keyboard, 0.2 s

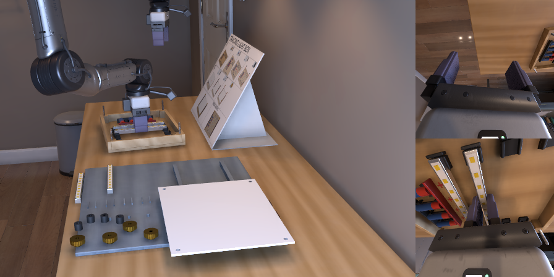R -217 492 1631, 1 100 0, 25 0 -97, 13. L -178 291 2057, 0 100 0, -9 0 -100, 94. Base. Camera 521, -1 31 95, 100 3 0

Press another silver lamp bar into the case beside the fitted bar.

R> f1 z12
